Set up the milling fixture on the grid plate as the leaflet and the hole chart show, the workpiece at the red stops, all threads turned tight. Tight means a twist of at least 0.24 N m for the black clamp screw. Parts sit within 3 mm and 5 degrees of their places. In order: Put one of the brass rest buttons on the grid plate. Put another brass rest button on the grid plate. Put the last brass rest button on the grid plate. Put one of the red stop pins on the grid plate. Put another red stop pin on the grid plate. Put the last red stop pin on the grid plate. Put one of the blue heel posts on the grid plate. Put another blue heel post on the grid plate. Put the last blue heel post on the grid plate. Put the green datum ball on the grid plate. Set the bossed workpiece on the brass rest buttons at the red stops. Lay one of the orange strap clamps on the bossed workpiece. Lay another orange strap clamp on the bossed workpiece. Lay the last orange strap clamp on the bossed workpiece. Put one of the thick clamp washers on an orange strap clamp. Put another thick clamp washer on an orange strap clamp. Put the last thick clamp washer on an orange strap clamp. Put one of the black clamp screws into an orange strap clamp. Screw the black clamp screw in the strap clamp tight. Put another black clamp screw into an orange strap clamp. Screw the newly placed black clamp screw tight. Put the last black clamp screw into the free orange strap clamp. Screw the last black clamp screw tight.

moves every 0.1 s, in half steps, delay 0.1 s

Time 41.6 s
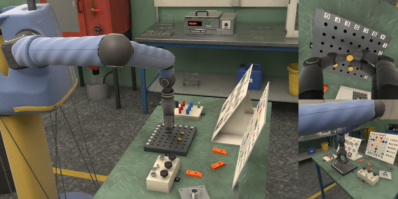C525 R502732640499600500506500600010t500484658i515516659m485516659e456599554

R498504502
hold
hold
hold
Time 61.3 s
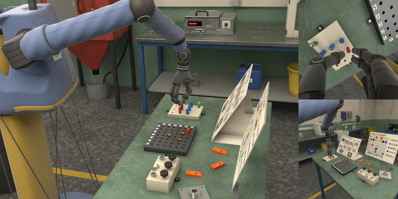C525 R521724704491599495419489442018t500479676i515519678m485519678e477579629

hold
R498498500
hold
hold
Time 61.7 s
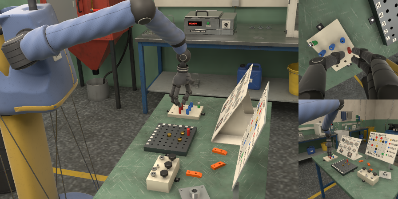C525 R521725705491600496420490441018t500479676i515519678m485519678e477580629

hold
hold
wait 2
R496512501496498499500
R496528499
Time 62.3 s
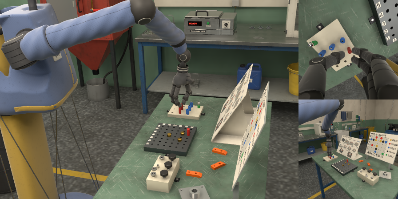C525 R522726705492600495420490441018t500479676i515519678m485519678e477580629

R496536501496498499500
R498534500t500502500i500498500m500498500
R498524502t500503499e505520507
R498514502t500502500m500498500e503512506
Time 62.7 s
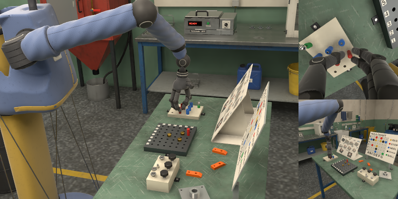C525 R521733704492599493420489441016t500480676i515518678m485519678e479585632

R496506501t500502500e503510504
Rt500499500i500501500m500501500e502508500
Rt500502499i500498499m500498499
Rt500503500i500496500m500496500
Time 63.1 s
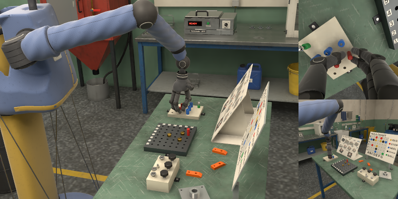C525 R521735704492599493420490440014t500482676i515518678m485518678e479586632

hold
Rt500503501i500497501m500497501
Rt500504500i500496500m500496500
Rt500504500i500495500m500495500
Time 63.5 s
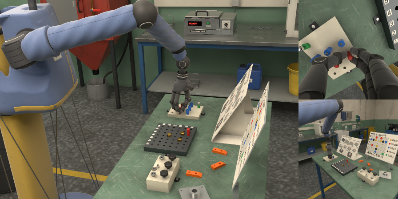C525 R521735704492599493420490440006t500485676i515514678m485514678e479586632

Rt500499500i500495500m500498500
R498498502t500499500i500495500m500501500
Rt500503499i500499499m500498499
Rt500505499i500499499m500497499
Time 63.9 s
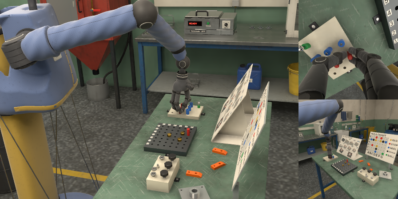C525 R521735704492599493420490440002t500486677i515509678m485512678e479586632

Rt500504499i500500499
hold
hold
R498486502
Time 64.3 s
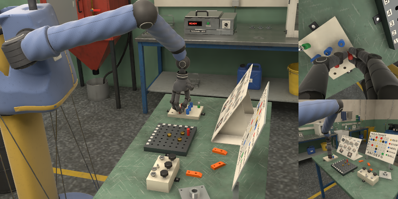C525 R521735704492599493420490440000t500488676i515510678m485511678e479586632

R498476502502502500500
R498466500502504500500
R499460494500508500500
R500452474500514500500
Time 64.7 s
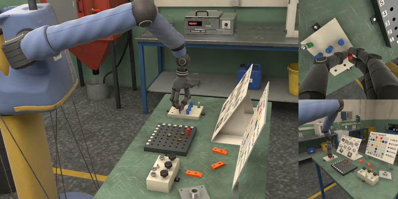C525 R521730704492600494419490442000t500488676i515510678m485511678e478584630

R499452445500522500500t500503499m500497499e489474443
R499468417500530500500e487484421
R502484398500534500500t500504499i500498500m500496499e487498407
R501496391500536502500i500498499e486508399
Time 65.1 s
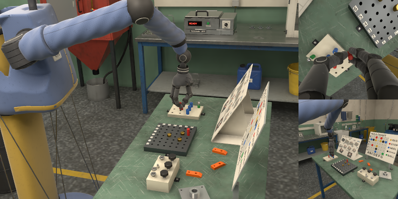C525 R521722690492600495410491458000t500488676i515510678m485511678e476578618

R499498391500538502500e482512400
R499498391500540500500i500497499e478514402
R499498393500540500500t500504498m500496498e474514405
R501496392500540500500e473516407
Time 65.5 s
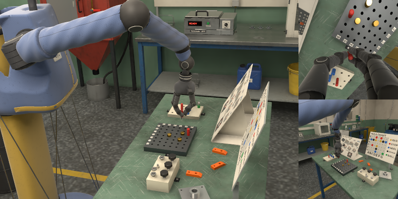C525 R522722666491600499401491486000t500488677i515509678m485511678e471579595

R499498391500540502500e469514412
R499498391500538502500
R501498394498536500500e463532407
R500502401498532500500e465548410
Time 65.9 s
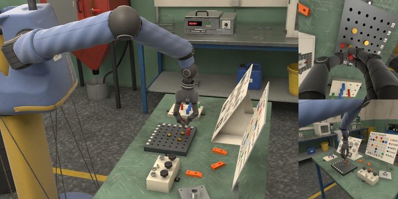C525 R522722641490600502402490515000t500489676i515509678m485511678e463581574

R498512413498524500500
R499522445498516500500
R499526480498508500500
R498516498
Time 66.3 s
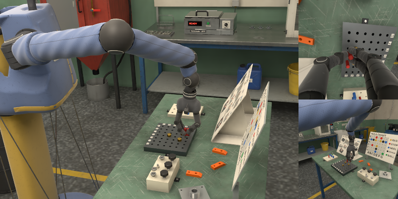C525 R522726626491599503406490531000t500489676i515509678m485511678e457588559

hold
R498496502
hold
hold
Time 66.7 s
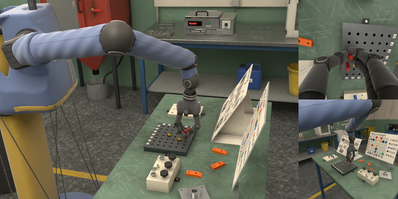C525 R522728625491600503406490532000t500489676i515509678m485511678e457590559

hold
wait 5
R498498502
R498504502
R498508502
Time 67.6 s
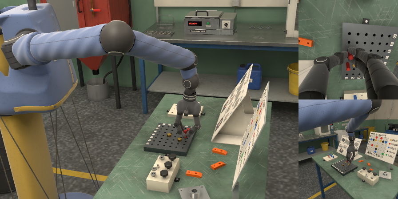C525 R522728625491600503406490532000t500489676i515509678m485511678e457590559

R500508500500500502500
R500506500
R498508502
R498508502
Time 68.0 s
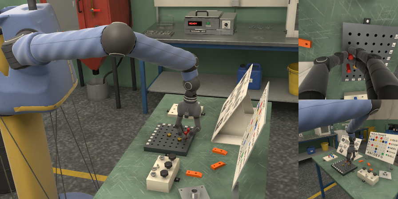C525 R522730625490599503406489531000t500489676i515509678m485511678e458592559

R498508502500500502500
R498508502
R498508502
R498504502
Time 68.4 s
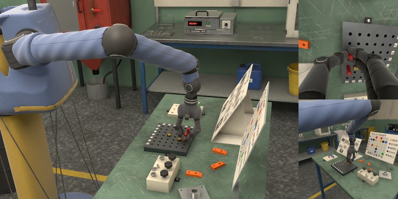C525 R522733625489599503406488531000t500489676i515509678m485511678e459593560

hold
hold
R498498502t500503499i500499499m500497499
Rt500498500i500503500m500501500
Rt500493500i500508500m500506500
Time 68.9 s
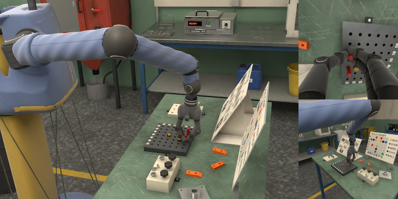C525 R522734625489599503406488531000t500489676i515509677m485511678e459594560

Rt500492500i500509501m500507500
Ri500508501m500507500
Rm500504500
R498490502i500501500m500501500
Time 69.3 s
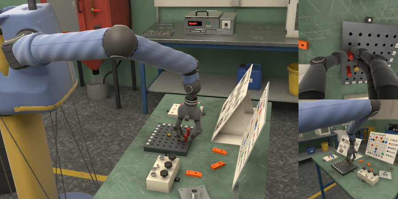C525 R522734625489599503406488531015t500481676i515518678m485518678e459594560

R498478502
R498466502
R499458506500496502500
R498452525500486502500t500498500i500501500m500501500e505470521
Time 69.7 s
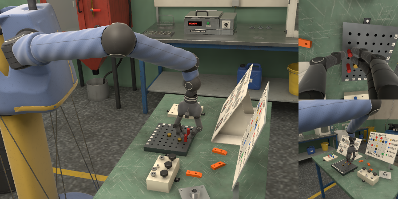C525 R522729625489599503406488531016t500480676i515518678m485518678e458592559

R500450553500476500500e515464540
R501460583500470498500e528472560
R502478601500466500500e539484579
R501492609500462500500
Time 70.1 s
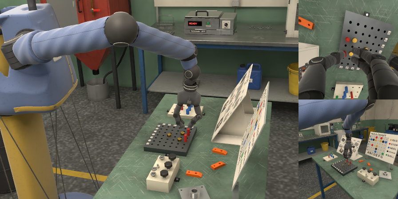C525 R523720638489599502401488513018t500479676i515519678m485519678e461584567

R501498609500458498500
R499498609500456498500
R499498609500458500500
R502496611502458500500e530494598
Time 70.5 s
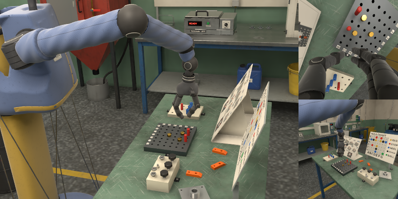C525 R523720662489599498402489481018t500479676i515519678m485519678e469582587

R502496611502456498500e526494601
R501496609502456498500e522494600
R501498609502458498500e518498600
R501498609502460498500e514500601
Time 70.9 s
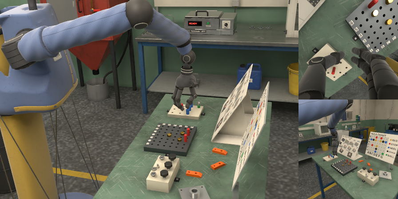C525 R524720685490599495414489450018t500479676i515519678m485519678e475580609

R501498609502462498500
R501500603502464500500
R499506595502470500500
R500516573502478498500
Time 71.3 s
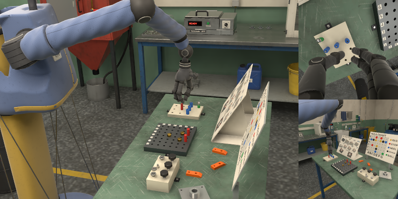C525 R525721708492599494431490428018t500479676i515519678m485519678e477579631

R500526538500488498500
R498524512500494500500
R498510502
R498498502502500498500
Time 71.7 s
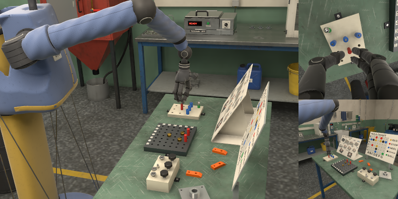C525 R525726716492599493438490422018t500479676i515519678m485519678e478583641

hold
hold
hold
hold
hold
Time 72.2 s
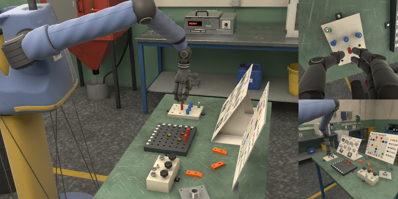C525 R525725716493600493438491422018t500479676i515519678m485519678e478583641

R498498500
hold
R498498498
hold
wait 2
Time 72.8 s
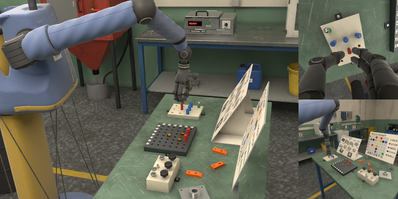C525 R525725715493600493438491422018t500479676i515519678m485519678e478583640

hold
hold
hold
hold
hold
R498498502
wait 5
R494512503498500500500
R492528501496500499500
R494536501
R498534502t500503500i500498500m500498500
